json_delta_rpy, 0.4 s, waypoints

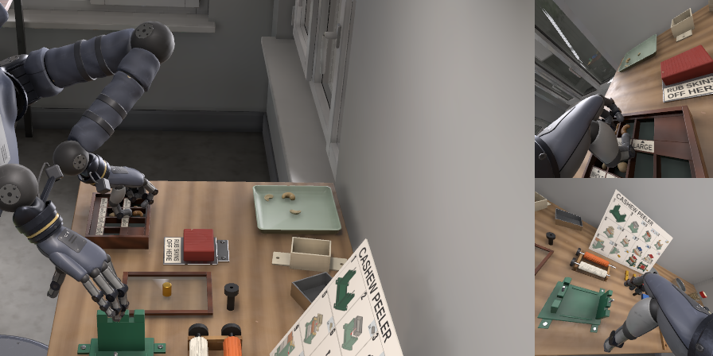R 503 -404 215, 0 0 -100, 100 0 0, 96, tips 15 -12 123, 21 106 124, 4 106 125, -13 107 122, -28 104 102. L 384 136 24, 14 15 -98, -66 -72 -21, 13, tips 17 -27 107, 18 -66 108, 7 -44 67, -10 -40 58, -22 -40 54. Base. Camera 988 -1451 1121, -17 85 -51, 97 23 6

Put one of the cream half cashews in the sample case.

{"right": {"position": {"x": -0.6, "y": 0.3, "z": -0.2}}, "left": {"position": {"x": 2.2, "y": 0.2, "z": 10.9}, "thumb": {"thumb_x": -0.1, "thumb_y": -0.6, "thumb_z": 0.0}, "index": {"index_x": -0.1, "index_y": -0.8, "index_z": 0.0}, "middle": {"middle_x": 0.0, "middle_y": 1.0, "middle_z": 6.3}, "ring": {"ring_x": 0.0, "ring_y": 0.4, "ring_z": 5.0}, "little": {"little_x": 0.9, "little_y": 1.2, "little_z": 5.2}}, "base": {"forward": -0.1, "left": 0.0, "turn_left": 0.0}}
